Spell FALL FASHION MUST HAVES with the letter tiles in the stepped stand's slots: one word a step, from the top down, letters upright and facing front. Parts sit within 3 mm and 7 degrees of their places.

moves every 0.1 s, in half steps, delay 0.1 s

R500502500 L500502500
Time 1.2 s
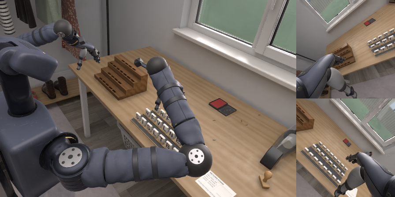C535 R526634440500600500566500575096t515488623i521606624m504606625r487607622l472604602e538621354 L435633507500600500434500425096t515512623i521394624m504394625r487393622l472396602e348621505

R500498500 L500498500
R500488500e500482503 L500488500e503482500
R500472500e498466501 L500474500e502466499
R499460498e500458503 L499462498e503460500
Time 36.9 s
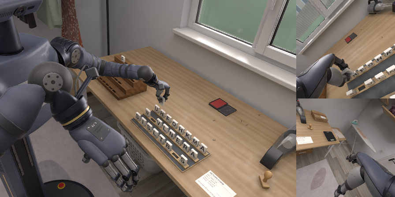C535 R484602329500600500593500463096t515488623i521606624m504606625r487607622l472604602e408589288 L529675504504600507420508441007t515464624i523442625m506442625r490458556l478459551e445651531

L472484602504500505500
L470484603504500505500
L471484605504500505500
L471484605504498505500
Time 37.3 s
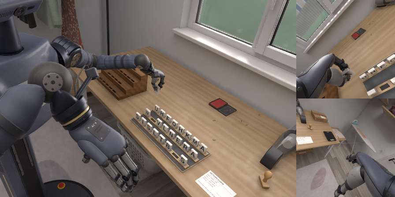C535 R484602329500600500593500463096t515488623i521606624m504606625r487607622l472604602e408589288 L522671526501600509419506441007t515464624i523442625m506442625r490458556l478459551e432648538

L470484603505498506500e462490510
L469486602507500505500e465488510
L464488603505500503500e464492506
L458490601504500505500
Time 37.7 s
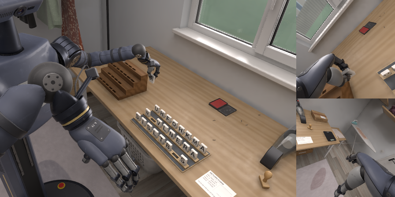C535 R484602329500600500593500463096t515488623i521606624m504606625r487607622l472604602e408589288 L516667549497599512419505441007t515464624i523442625m506442625r490458556l478459551e422647539

L452492597504500505500
L447496594504498505500
L443496592505498503500
L439498590505500503500
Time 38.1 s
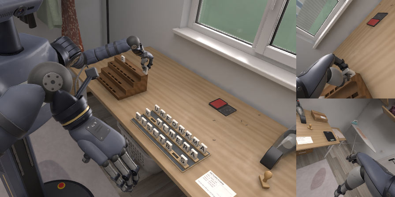C535 R484602329500600500593500463096t515488623i521606624m504606625r487607622l472604602e408589288 L505665570494599514420503441007t515464624i523442625m506442625r490458556l478459551e414647539

L438500588e466488502
L435502588503500503500t500487496r500499499
L435502588
L434502587
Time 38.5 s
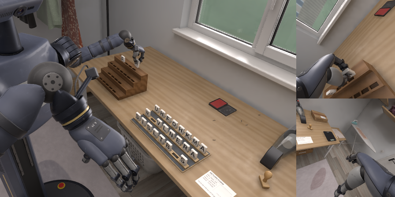C535 R484602329500600500593500463096t515488623i521606624m504606625r487607622l472604602e408589288 L491665590492598516419503441007t515465624i523442625m506442625r490457556l478459551e407645539

L434502587501500502500
L439506580
L450508568
L463514550
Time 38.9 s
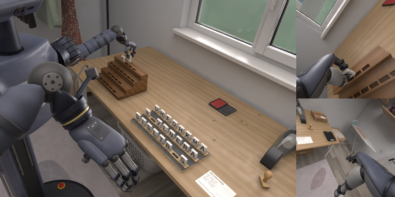C535 R484602329500600500593500463096t515488623i521606624m504606625r487607622l472604602e408589288 L478666608491598516419502441007t515465624i523442625m506442625r490457556l478459551e403643539

L477520529
L490522513
L497518505
L498512501
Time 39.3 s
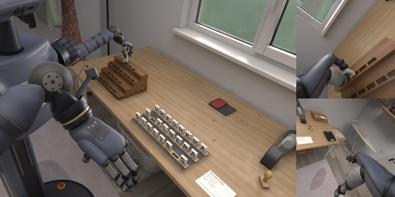C535 R484602329500600500593500463096t515488623i521606624m504606625r487607622l472604602e408589288 L474669614491598516419503441007t515465624i523442625m506442625r490457556l478459551e403643539

hold
hold
hold
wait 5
L504512502503500500500
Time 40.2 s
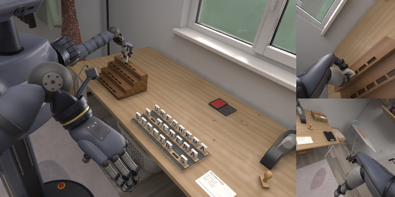C535 R484602329500600500593500463096t515488623i521606624m504606625r487607622l472604602e408589288 L474670614491598517419503441007t515465624i523442625m506442625r490457556l478459551e403643539

L510522502504500502500
L508522504504500502500
L505516503
L501512502
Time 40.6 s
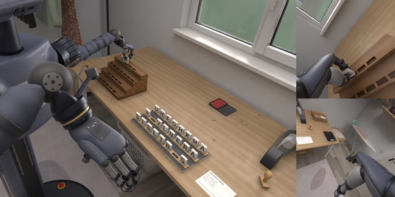C535 R484602329500600500593500463096t515488623i521606624m504606625r487607622l472604602e408589288 L475673614490598519419503441007t515465624i523442625m506442625r490457556l478459551e404644539

L503510500
L502508499
L502508499
L498510501496500498500
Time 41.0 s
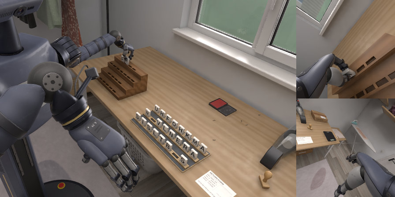C535 R484602329500600500593500463096t515488623i521606624m504606625r487607622l472604602e408589288 L476675614490598519419503441007t515465624i523442625m506442625r490457556l478459551e404645538

L495512504492500493500
L495512507486500488500
L493514508482500487500
L495512507484500487500
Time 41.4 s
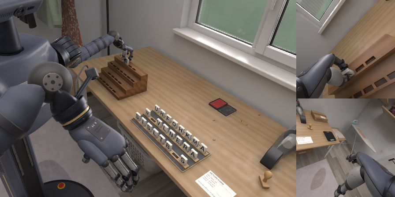C535 R484602329500600500593500463096t515488623i521606624m504606625r487607622l472604602e408589288 L475677615496599511419503441007t515465624i523442625m506442625r490457556l478459551e405645538

L497512505488500492500
L498508504493500495500
hold
hold
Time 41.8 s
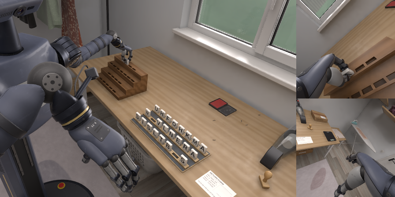C535 R484602329500600500593500463096t515488623i521606624m504606625r487607622l472604602e408589288 L474679616502600504420504441007t514465624i523443625m506442625r490457556l478459551e407645539

hold
Lt500493498i500503499m500503499
Lt500499500i500500501m500501500
Lt500501500i500498500m500498500
Lt500503500i500497500m500497500
Lt500504499i500496499m500496499
Lt500504500i500496500m500496500
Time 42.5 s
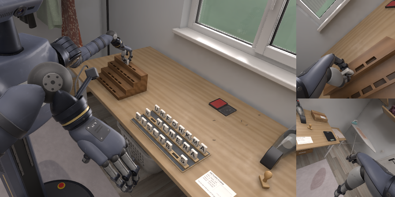C535 R484602329500600500593500463096t515488623i521606624m504606625r487607622l472604602e408589288 L474679616501600504420503441012t514467624i524440626m506440625r490457556l478459551e407646539

Lt500502500r500501504l500501502
Ll500502505
L500492500t501502500i500497500m500497500r500502507
L500476500m500498500
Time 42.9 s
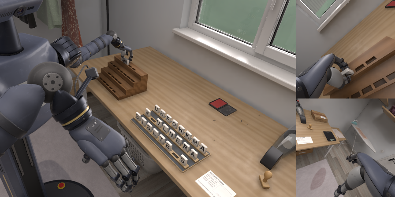C535 R484602329500600500593500463096t515488623i521606624m504606625r487607622l472604602e408589288 L474679616501600504420503441019t514470624i523437626m506437625r490458559l478460554e407646539

L502458496r500499503l501500502
L504442492r500500502
L516444475r500500502l500500502
L533460448l500500502e488492502
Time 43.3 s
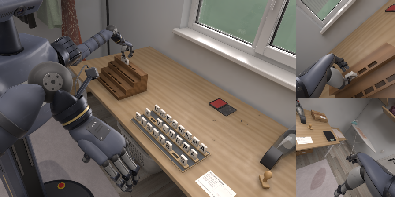C535 R484602329500600500593500463096t515488623i521606624m504606625r487607622l472604602e408589288 L475669614502600504420504441023t515472624i523434626m506435625r490459564l479461557e406643540

L547482427t500501500i500499500m500498500r500501501
L554496413r500501501
L559502407m500499500l501500501
L560502406499500498500
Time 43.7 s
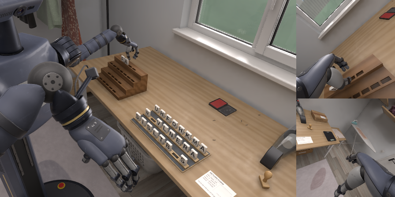C535 R484602329500600500593500463096t515488623i521606624m504606625r487607622l472604602e408589288 L485665598502600504420504441025t515473624i524433626m506433625r490460566l478461559e404644539

L560502406
L560502406499500498500
L560502406
L557506405499500498500
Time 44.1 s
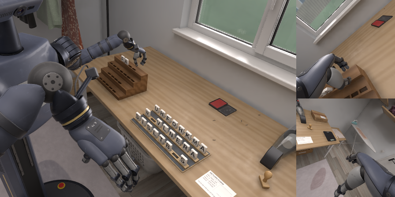C535 R484602329500600500593500463096t515488623i521606624m504606625r487607622l472604602e408589288 L498665577502600504420505440025t515473624i524433626m506433625r490460566l479461560e406648537

L555510405500500497500e527502504
L551516403
L546520401
L544524401499500498500
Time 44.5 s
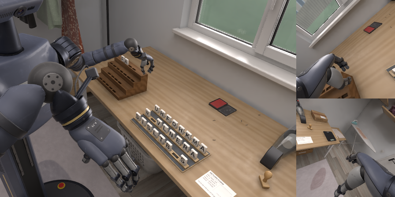C535 R484602329500600500593500463096t515488623i521606624m504606625r487607622l472604602e408590288 L510667556504600505420506440025t515473624i524433626m506433625r490460566l479461560e412650537

L542528399
L538532400
L535534400500502497500
L535536400e547502495
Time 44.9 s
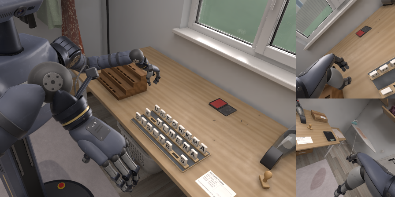C535 R484602329500600500593500463096t515488623i521606624m504606625r487607622l472604602e408589288 L518673535504600505420506440025t515473624i524433626m506433625r490460566l479461560e420652536

L535536400e556502493
L535536400e564506487
L535536400499500498500
L535536400
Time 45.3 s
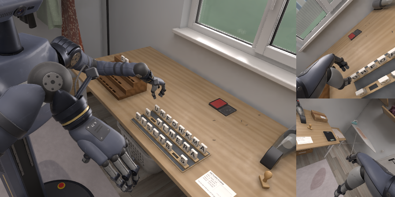C535 R484602329500600500593500463096t515488623i521606624m504606625r487607622l472604602e408589288 L526680513505600505420508441025t515473624i524433626m506433625r490460566l479461560e432653534

L535538400
L535538400
L532538408
L526536423
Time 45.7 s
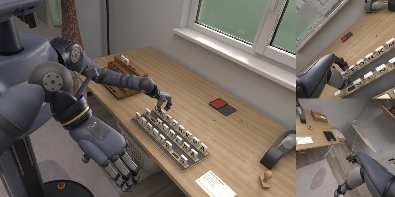C535 R484602329500600500593500463096t515488623i521606624m504606625r487607622l472604602e408589288 L533688491506600505420508440025t515473624i524433626m506433625r490460566l479461560e446660524

L517536445
L511534468
L504526486
L502520496
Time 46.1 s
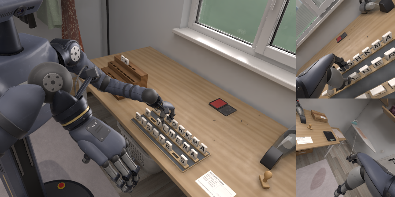C535 R484602329500600500593500463096t515488623i521606624m504606625r487607622l472604602e408589288 L537695481506600505420508440025t515473624i524433626m506433625r490460566l479461560e451665514

L499514498
hold
hold
hold
L500518500
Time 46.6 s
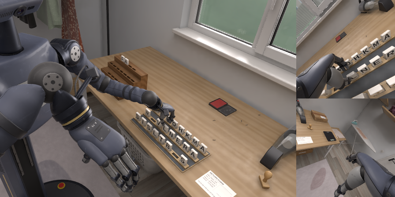C535 R484602329500600500593500463096t515488623i521606624m504606625r487607622l472604602e408589288 L537697480506600505420508441025t515473624i524433626m506433625r490460566l479461560e451666513

L498534501
L498544501
L500542500502500499500t500497500i500503500m500503500
L500534500t500496499i500503499m500502499e496502501
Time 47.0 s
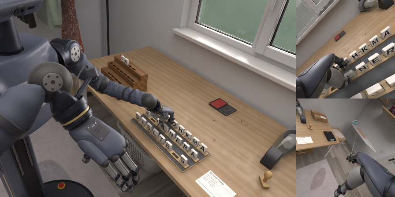C535 R484602329500600500593500463096t515488623i521606624m504606625r487607622l472604602e408589288 L537702481506600505420508441025t515473624i524433626m506433625r490460566l479461560e449667512

L500524500t500498500i500502500m500502500e500498503
L500512500t500497499i500502499m500502499
Lt500500501i500500501m500501501
Lt500497500i500502500m500502500l500500499
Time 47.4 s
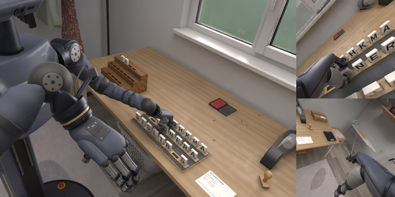C535 R484602329500600500593500463096t515488623i521606624m504606625r487607622l472604602e408589288 L537707481506600506420508441019t515470624i524436625m506436625r490460566l479461560e448668512

Lt500500501m500502501l500501500
Lt500496500i500506500m500505500
Lt500496500m500505500
Lt500495500i500505500m500506500
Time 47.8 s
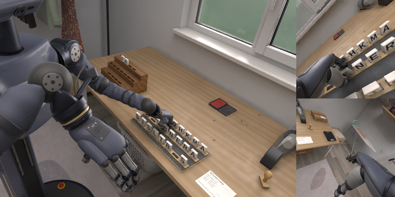C535 R484602329500600500593500463096t515488623i521606624m504606625r487607622l472604602e408589288 L537707481506600506420508441012t515467624i524440626m506440626r490460566l479461560e448668512

Lt500501500i500506500m500503500l500499500
Lt500496499i500503499m500502499
Lt501489496i499504498m500504497r500500498l500499498
Lt502483494i498505497m499505496r500500497l501500497
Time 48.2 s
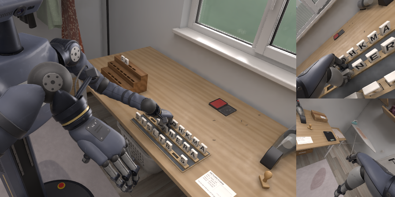C535 R484602329500600500593500463096t515488623i521606624m504606625r487607622l472604602e408589288 L537707481507600506420509441009t515467625i524443626m506443626r490460566l479461559e448668512

L500500500t502485495r500500497l501500497
L500496500i499508497m499507497r500500497l501500497
L500490500t501487496r500500497
L500488500r500500497l500500498
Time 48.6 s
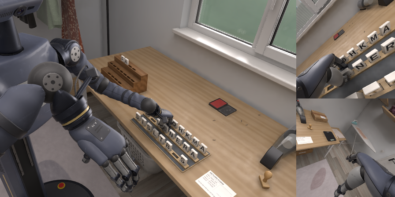C535 R484602329500600500593500463096t515488623i521606624m504606625r487607622l472604602e408589288 L537707481506600506420508441007t515465624i524442625m506442625r490460562l479461556e448668512

L500484500
L500478500r500500497l500500498
L500464500
L501450502
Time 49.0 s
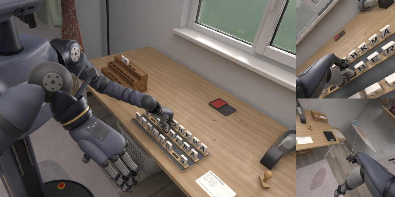C535 R484602329500600500593500463096t515488623i521606624m504606625r487607622l472604602e408589288 L537702480506600505420508441007t515465624i524443625m506443625r491460559l479460553e449667512

L496438511m500506498r499499499l500499499
L490434526
L484438551e493466546
L479452576r500499499l500499499e473460562
